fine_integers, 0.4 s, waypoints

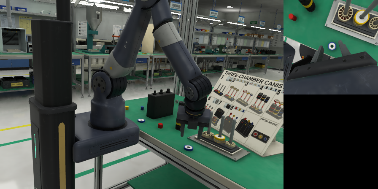R 250 -284 63, 36 26 -90, 60 -80 0, 52. Base. Camera -428 -757 413, 64 73 -25, 76 -64 7
24955,-28353,6281,-27823,-9216,-6531,5176,0,0,0

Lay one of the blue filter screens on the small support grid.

24864,-28317,1670,-27781,-9350,-6407,5176,8,-8,2
